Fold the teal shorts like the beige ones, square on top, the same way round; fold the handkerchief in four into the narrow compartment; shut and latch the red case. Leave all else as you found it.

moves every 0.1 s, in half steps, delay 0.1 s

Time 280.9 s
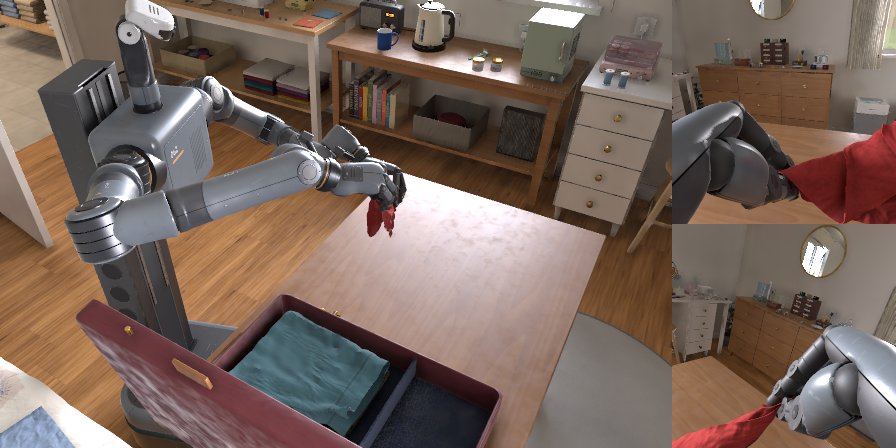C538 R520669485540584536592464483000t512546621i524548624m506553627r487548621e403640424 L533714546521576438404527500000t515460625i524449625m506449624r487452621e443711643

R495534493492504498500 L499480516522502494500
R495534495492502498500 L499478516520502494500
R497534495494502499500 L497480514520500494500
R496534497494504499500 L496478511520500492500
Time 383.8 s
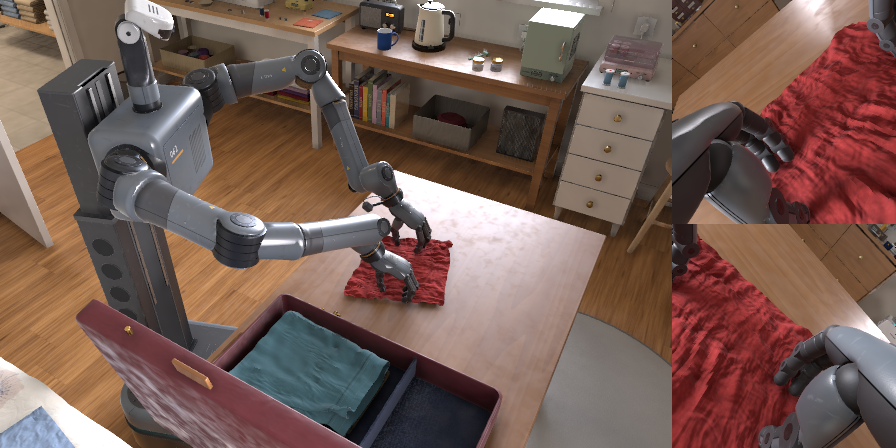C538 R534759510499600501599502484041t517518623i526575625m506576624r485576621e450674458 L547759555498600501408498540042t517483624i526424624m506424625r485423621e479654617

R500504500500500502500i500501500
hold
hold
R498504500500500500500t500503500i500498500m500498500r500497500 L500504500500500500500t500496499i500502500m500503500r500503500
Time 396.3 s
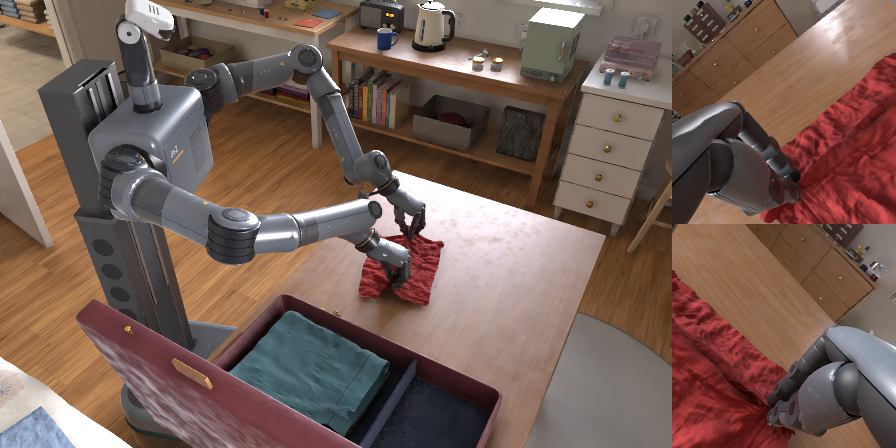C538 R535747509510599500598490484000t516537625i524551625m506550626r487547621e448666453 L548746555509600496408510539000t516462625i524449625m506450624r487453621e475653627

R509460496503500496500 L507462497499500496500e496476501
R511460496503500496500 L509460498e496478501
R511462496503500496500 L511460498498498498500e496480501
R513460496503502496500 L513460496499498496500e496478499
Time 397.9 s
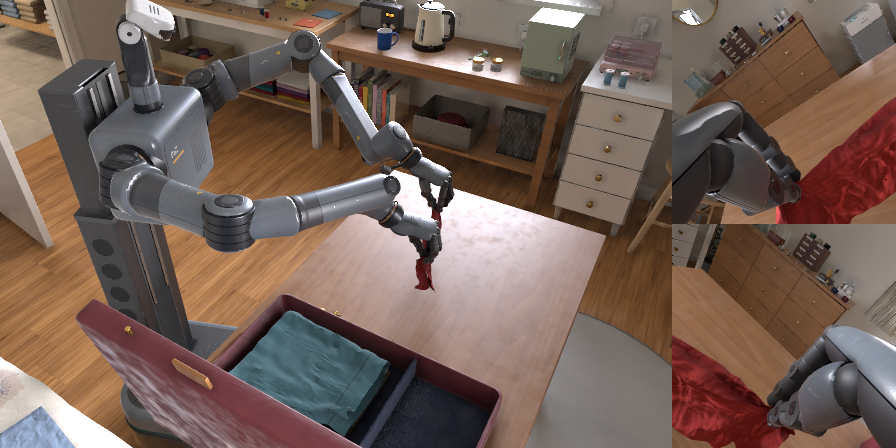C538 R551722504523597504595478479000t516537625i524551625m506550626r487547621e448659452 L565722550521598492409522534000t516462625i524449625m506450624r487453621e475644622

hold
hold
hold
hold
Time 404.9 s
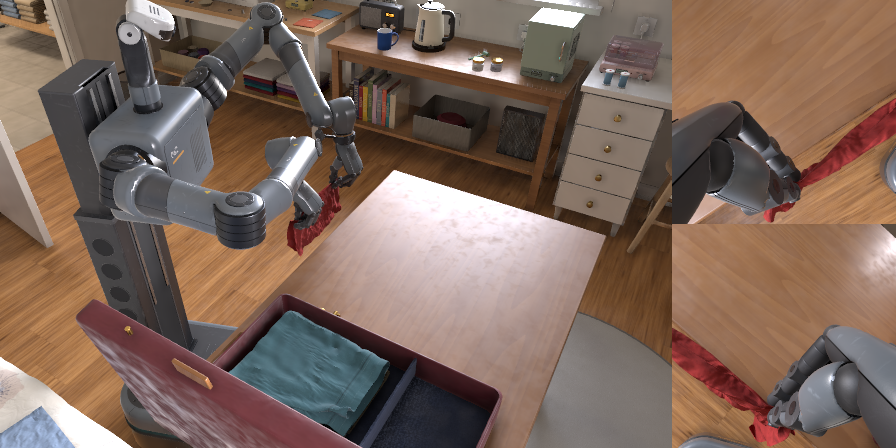C538 R473731549470592524585538463000t515537625i524551625m506550626r487547621e452662459 L495731591454586520426450545000t516462625i524449625m506450625r487453621e447635654

hold
hold
hold
hold
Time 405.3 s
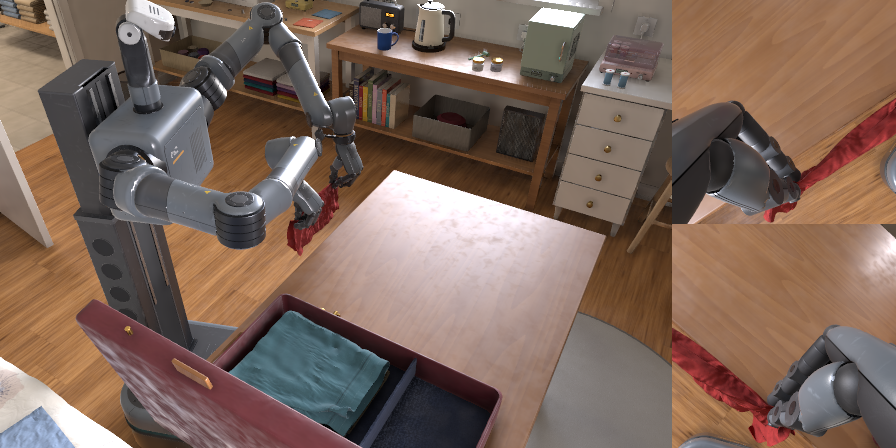C538 R473730549470592524585537463000t515537625i524551625m506550626r487547621e452662459 L495731591454587520426450545000t516462625i524449625m506450625r487453621e447635654

hold
hold
hold
hold
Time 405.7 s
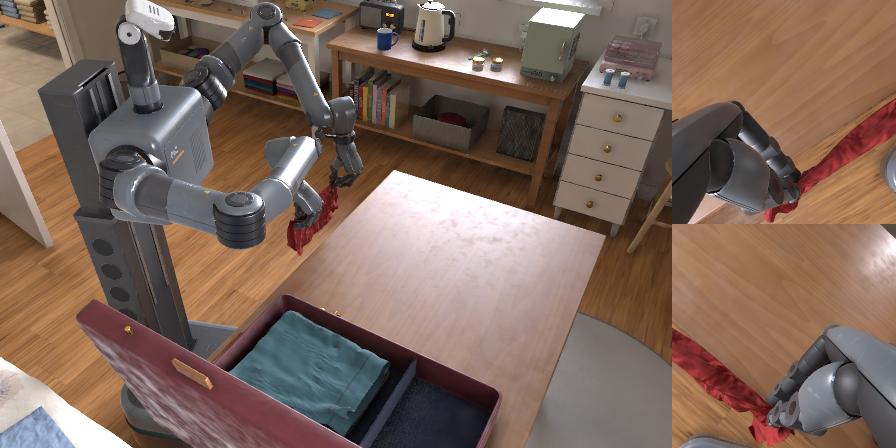C538 R473730549470592524585537463000t515537625i524551625m506550626r487547621e452662459 L495731591454587520426450545000t516462625i524449625m506450625r487453621e447635654

hold
hold
hold
hold
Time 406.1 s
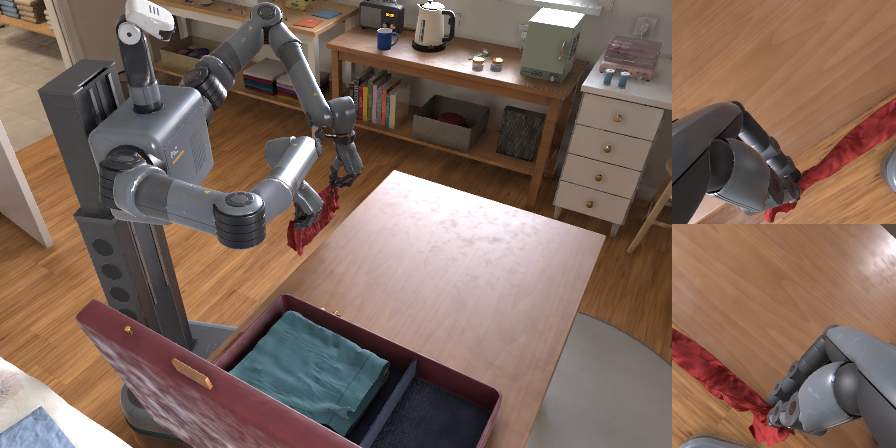C538 R473730549470592524585537463000t515537625i524551625m506550626r487547621e452662459 L495731591454587520426450545000t516462625i524449625m506450625r487453621e447635654

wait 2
R498500500502502500500
R487504505502506500500 L500502500500506500500
R477508512502512502500 L498508500500512500500
R477518514501514504500 L498518500500514500500
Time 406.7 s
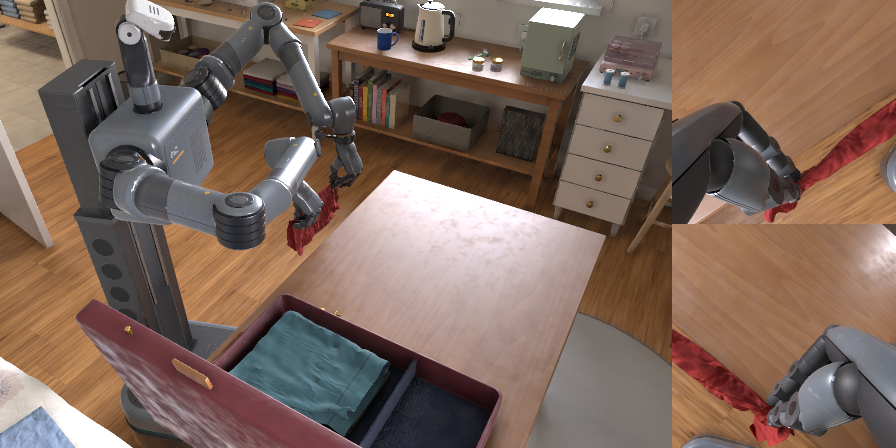C538 R472731550470592526584538461000t515537625i524551625m506550626r487547621e452663460 L495731591455587521427450548000t516462625i524449625m506450625r487453621e448635654

R486528509501512504500 L500530500500512500500
R493544505502508502500 L500544500
R498556500 L498556500500502500500
R500558498 L498558500
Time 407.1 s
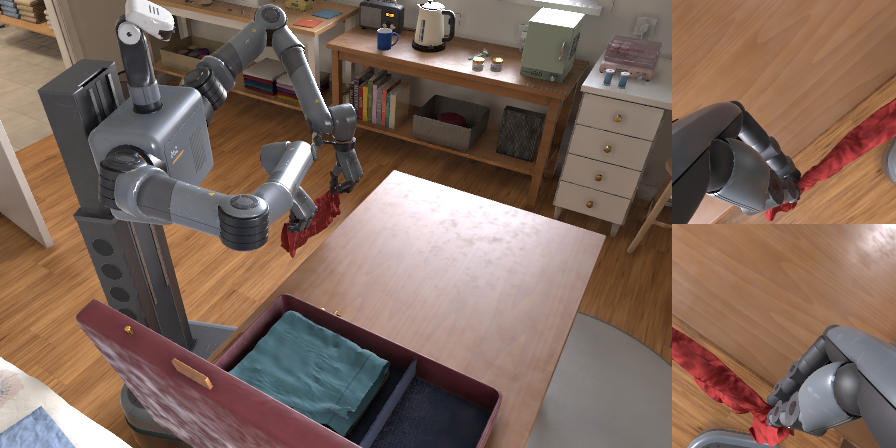C538 R469739551470591529580540455000t515537625i524551625m506550626r487547621e453668462 L495739591456586524431450552000t516462625i524449625m506450625r487453621e452638651

R502552498 L503550496e522526494
R518538489498498498500 L516538489498498498500e524528491
R535528477498496498500 L530528482496496497500e528522483
R542516472499496496500 L536518475496496497500
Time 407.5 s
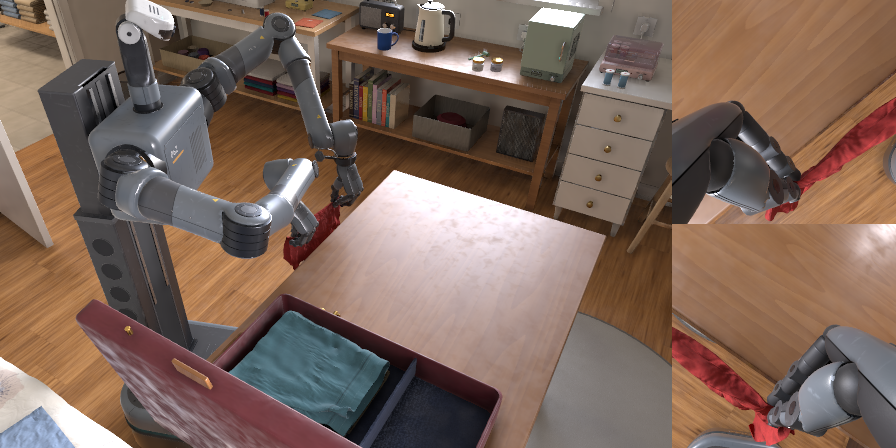C538 R470748551470591528580540456000t515537625i524551625m506550626r487547621e453671462 L496748590456587524430450552000t516462625i524449625m506450625r487453621e456642650

R543510470497496495500 L538510475499496496500
R544508472497496495500 L538506475499496496500
R544506472497498495500 L538506475497496495500
R545504470499498494500 L540506475497498495500
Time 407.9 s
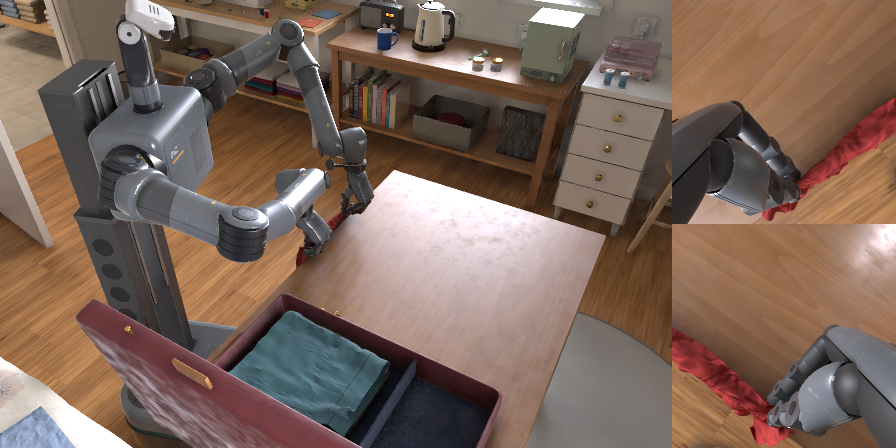C538 R480751544472593526583537458000t515537625i524551625m506550626r487547621e451671459 L505751585457588521428453551000t516462625i524449625m506450625r487453621e462645644

R545504470499496494500 L540504473497498495500
R543506470 L539504471497498495500
R543506470498498498500 L539506471497498495500e522506470
R543506470499498496500 L539506471497498493500
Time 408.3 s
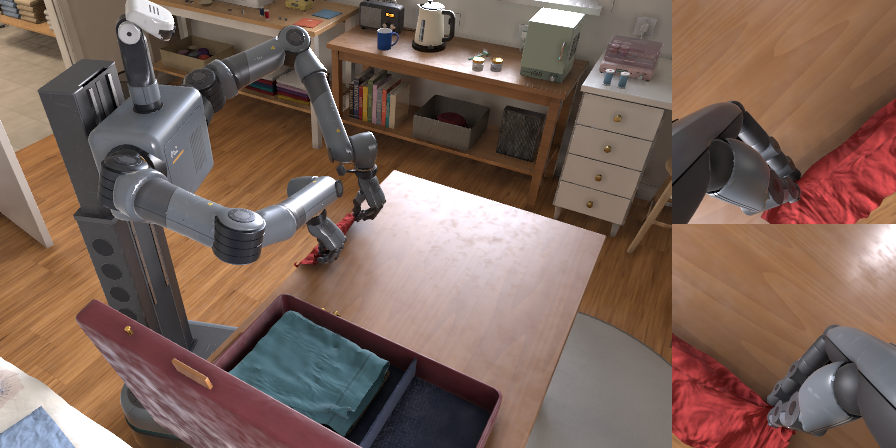C538 R491752537475594524585533459000t515537625i524551625m506550626r487547621e450670456 L514753578460590518425456550000t516462625i524449625m506450625r487453621e468647637

R541506469499498496500 L539504471499498494500
R541506468499498496500 L539504471499498494500
R543504468499498496500 L539504469497498493500
R543504470498498498500 L539504471497498493500
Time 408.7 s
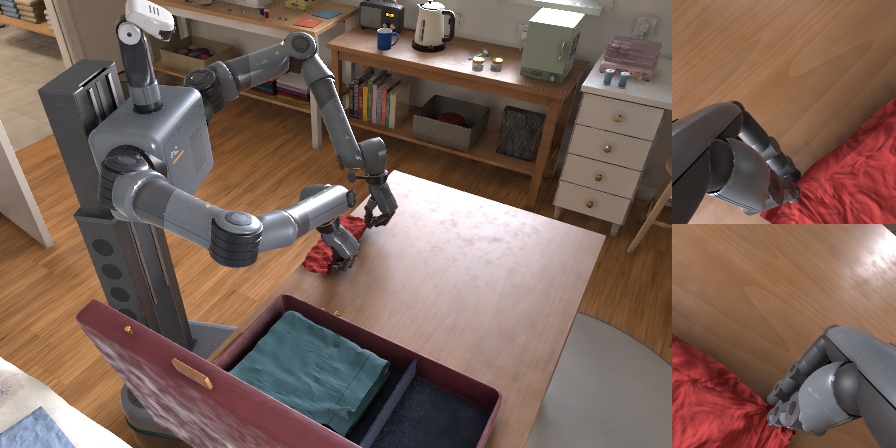C538 R499754531477595523586531460000t515537625i524551625m506550626r487547621e449670454 L522754572463591517423460550000t516462625i524449625m506450625r487453621e472649632

R541504469498498498500 L539504471497498493500
R543504470499498496500 L540504471497498493500
R543504470 L540504471495500493500
R543504470498500498500 L541504469495500493500e515510466
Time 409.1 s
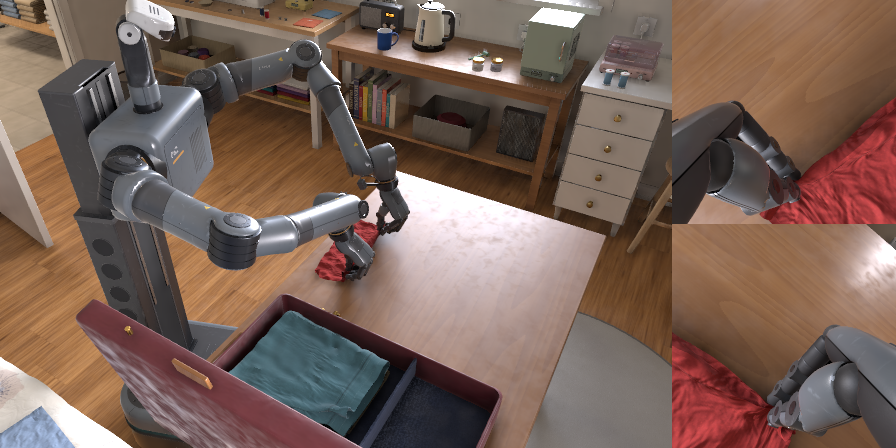C538 R510755523479595521588528461000t515537625i524551625m506550626r487547621e448671454 L532755565468594514420465549000t516462625i524449625m506450625r487453621e476654625

R543504470498500498500 L540506471498500491500e515512464
R543504470499500496500 L540504471498500491500
R543506470 L540504471497498493500
R543504470498498498500 L541502469497498493500
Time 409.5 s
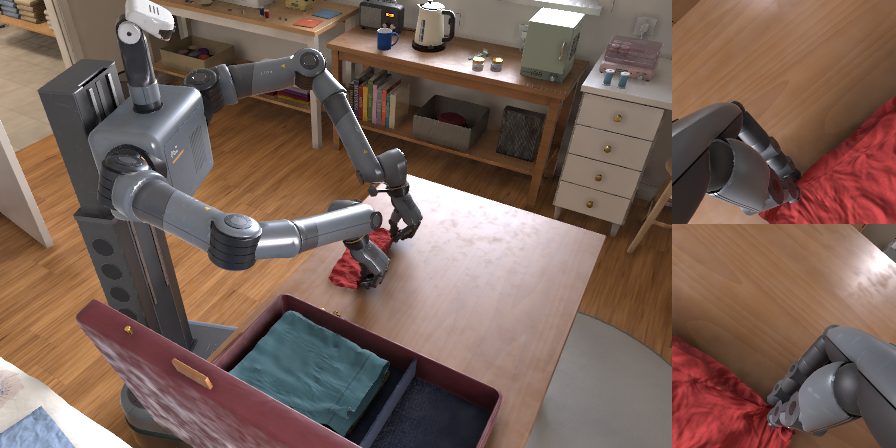C538 R518756517480596520588526461000t515537625i524551625m506550626r487547621e449672454 L540756559472595512419470550000t516462625i524449625m506450625r487453621e478656619

R541504469498498498500 L539502471495500493500
R534502474 L533502478497500493500
R524502484501500496500 L524500482
R512500492 L512500490498500498500
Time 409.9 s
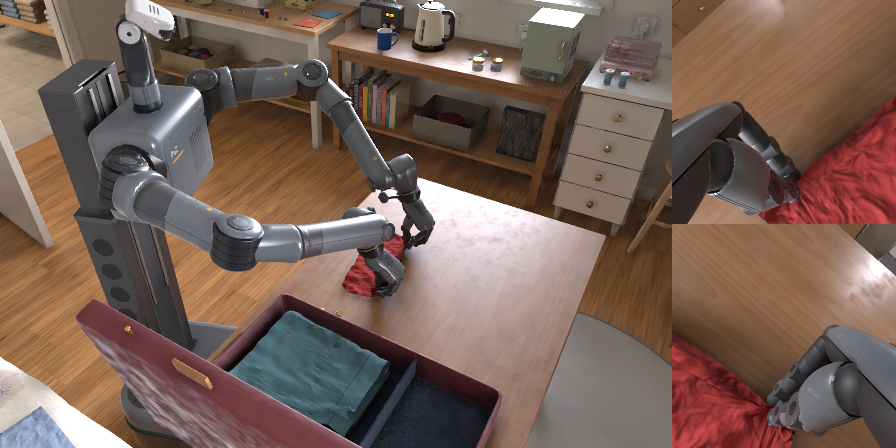C538 R528756510481596519589525462000t515537625i524551625m506550626r487547621e449674456 L549756552476597510417475550000t516462625i524449625m506450625r487453621e480662611

L502500498498500498500
hold
hold
hold
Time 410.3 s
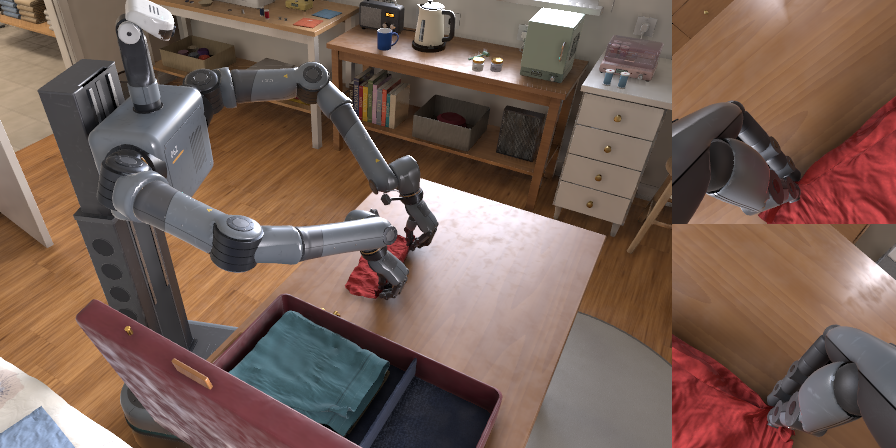C538 R528757509483597520589524462000t515537625i524551625m506550626r487547621e449674455 L550756552477597509417476550000t516462625i524449625m506450625r487453621e480662611

hold
R500500500500500502500t503523492i499493497m500494496r500503501 L500500500t503480493i499511496m500502498r500497500
Rt502507497i500505500m500507499r499508501 Lt501496497i500495501m500491500r499489501
Rt501487499i502517501m500519499r498526502 Lt501514499i502482500m500480500r498479502
Rt501480499i502522501m500521500r498525500 Lt501521500i502478500m500477501r498480500
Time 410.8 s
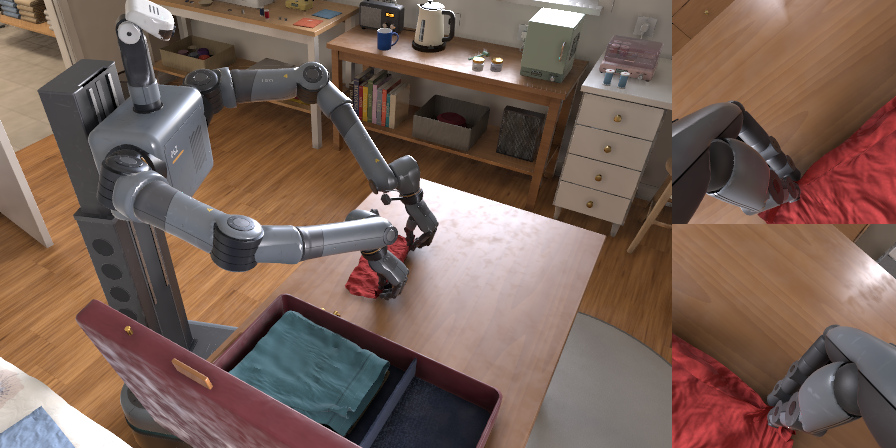C538 R528757509482596519589524462000t515538624i524552625m506554625r487553622e449674456 L550757552478597509417476550000t516461624i524447626m506445624r487446622e480662611

Rt501480499i502520498m500515499 Lt500520500i502481499m500484500r499488499
Rm500509499 Lt500510500i501489499r499492498
Rt500497500m500504500 Li500496499r499494499
Ri500501500
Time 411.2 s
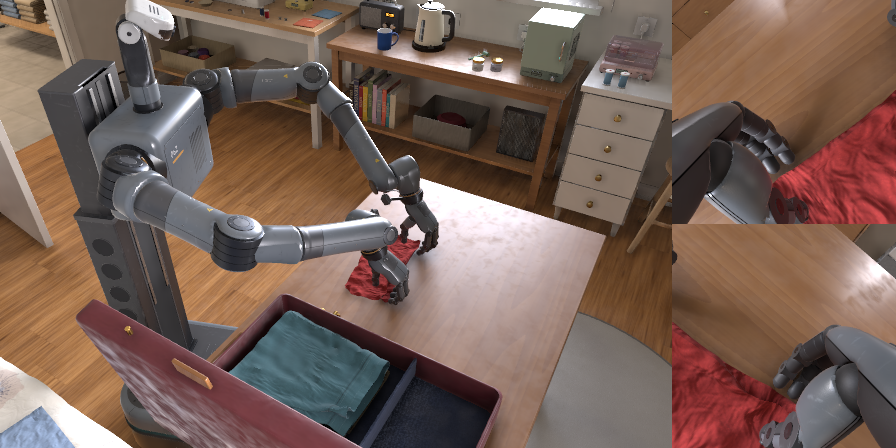C538 R528757509482596519589524462039t517519623i526574624m506574624r485575621e449674456 L550757552478597509417476550040t517481624i526425625m506425624r485428621e480662611

hold
hold
hold
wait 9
R518498491498500498500 L516498491
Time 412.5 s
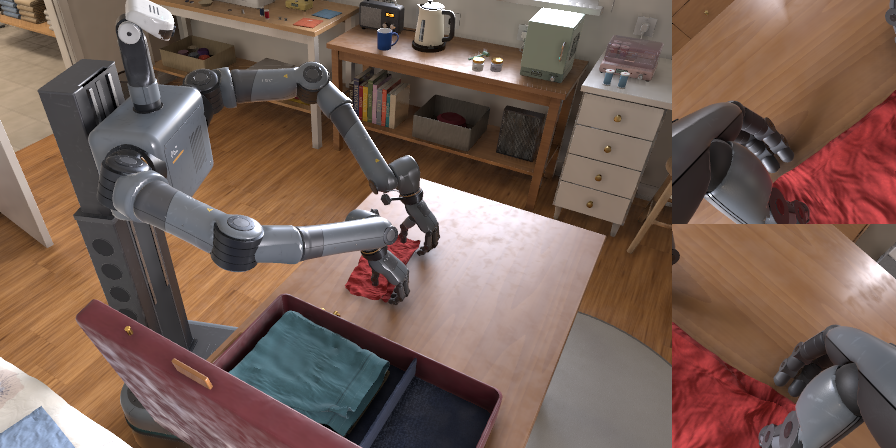C538 R528757509482596519589524462040t517519624i526575625m506575625r485575621e449674456 L550757552478597509417476550040t517482624i526425624m506425624r485425621e480662611

R536494483499500496500 L532496482498500498500
R541488480499502496500 L541488478497498493500
R537480481497504495500 L544478484498498491500
R520460490493506494500 L541458500495496487500e501482496
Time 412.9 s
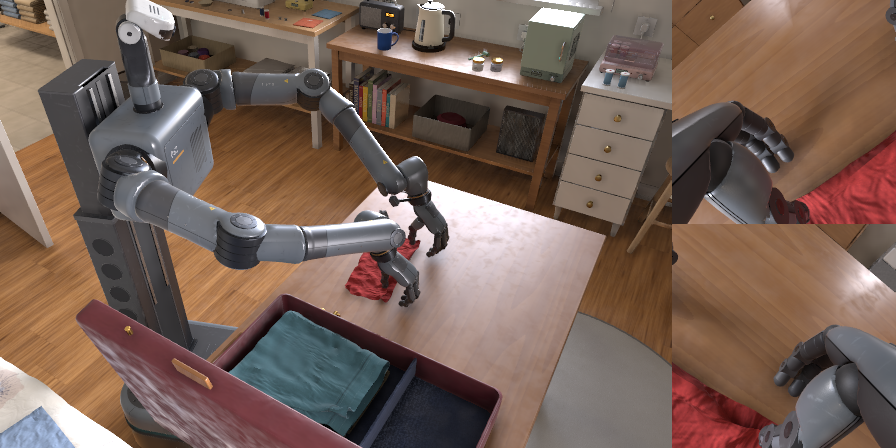C538 R537754505485597518589521460040t517519624i526575625m506575625r485575621e451674458 L559754548481598508416480550040t517482624i526425624m506425624r485425621e481665605

R505446497491512494500 L533442519494492480500
R498448502493514494500 L528438534496490481500
R497460504493514496500 L524448542495490483500
R498474502495514497500 L523460549495490487500
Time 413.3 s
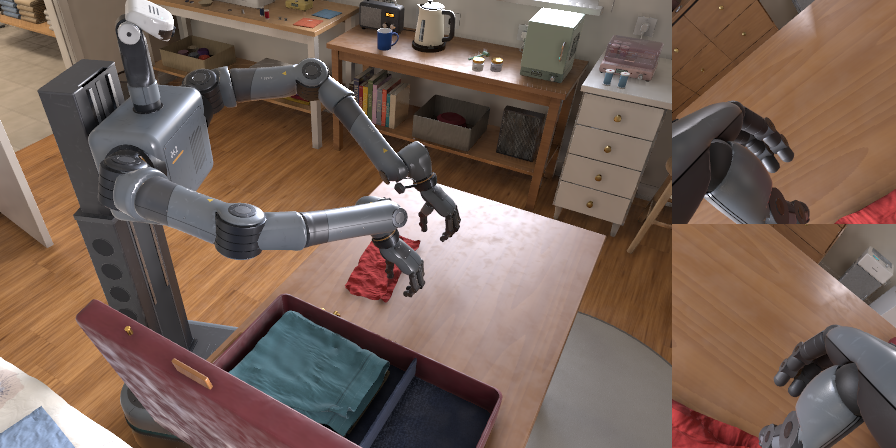C538 R537744505490599514586515451040t517519624i526575625m506575625r485576621e451667458 L566742554494600503411493545040t517482624i526425624m506425624r485425621e480657612

R499482506496512499500 L519470559496490491500
R497486505496512499500 L513474568496490491500e485476546
R494486507494512499500 L508474573496490491500
R492488509494512499500 L503476576496490491500
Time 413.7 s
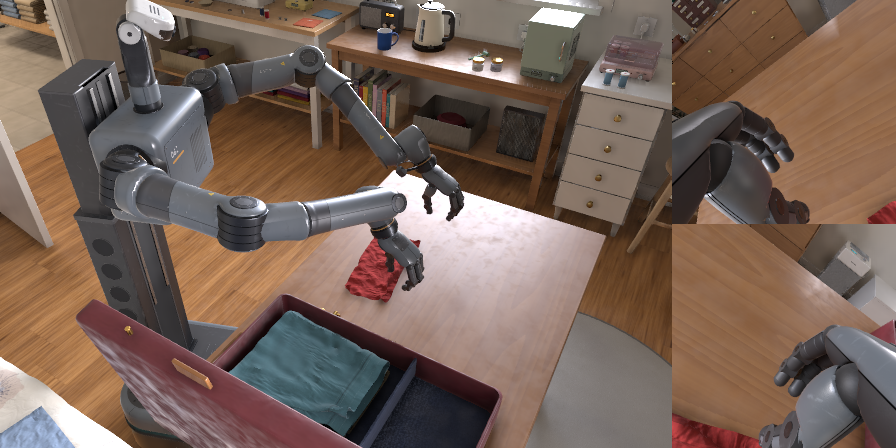C538 R537740506493599511581513442040t517519624i526575625m506575625r485576621e453664460 L569736568501600499408502538040t517482624i526425624m506425624r485425621e477652622

R494492509496512499500 L501482576498490491500
R496492509496512499500 L500484571498492491500
R494492507496512499500 L496482569497492493500
R492492509496512499500 L490482567497490493500
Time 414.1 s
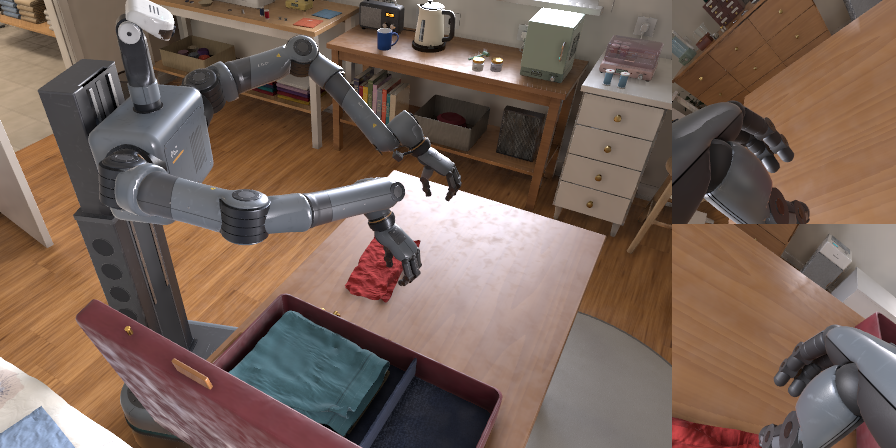C538 R536738508495599509575510435040t517519624i526575625m506575625r485576621e454663463 L569732584508600497405508532040t517482624i526425624m506425624r485425621e471651634

R492492511496514499500 L486484569499490494500e469490545
R492492511496514501500 L484486570499492496500e467488542
R492492509496514501500 L482486568499492496500e465492542
R492496509496510501500 L483492556499494496500
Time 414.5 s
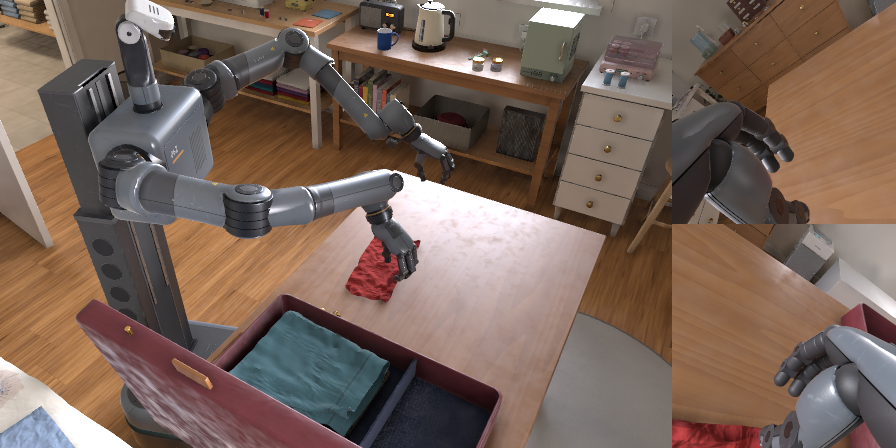C538 R534737510495600507568508427040t517519624i526575625m506575625r485576621e455662466 L566728599512599497404513525040t517482624i526425624m506425624r485425621e463649644

R495498505496508499500 L484494538498496498500
R498498502 L492496519
hold
hold
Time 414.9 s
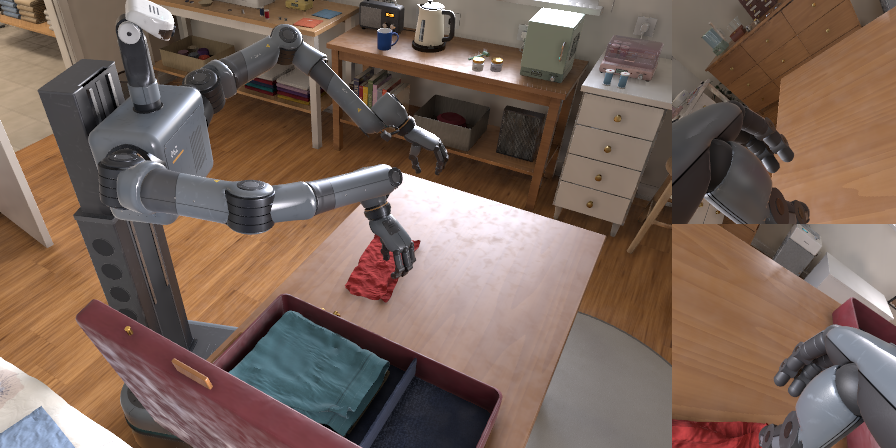C538 R533736510496600505565506424040t517519624i526575625m506575625r485576621e456661468 L564728604513599496404514523040t517482624i526425624m506425624r485425621e460649648

hold
hold
R498498502
R496500501 B502500500
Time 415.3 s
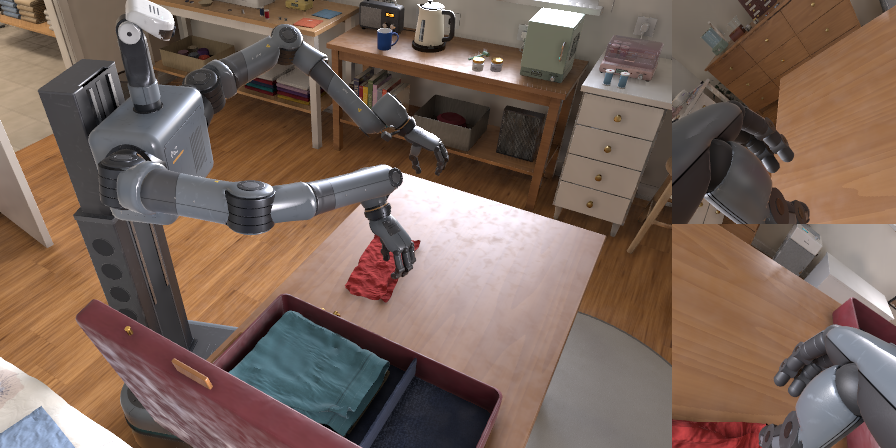C538 R533736510496600505565507424040t517519624i526575625m506575625r485576621e456661468 L565728604513599497404514523040t517482624i526425624m506425624r485425621e460648648

R492500500 B504500500
R489500502 B506500500
R487500504 B507500500
R485500503 B509500500
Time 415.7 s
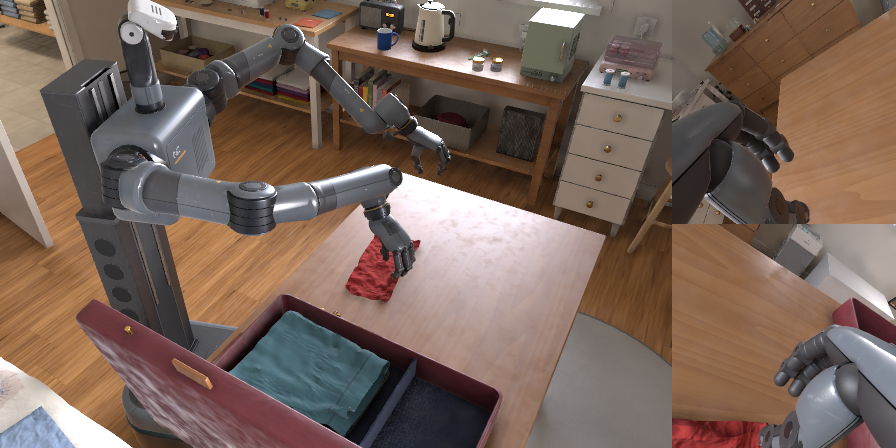C538 R533736511496600505565507424040t517519624i526575625m506575625r485576621e457661467 L566728603513599497404514523040t517482624i526425624m506425624r485425621e462648647

R481500502 B510500500
R479500504 B511500500
R474500505 B512500500
R473498505 B513500500
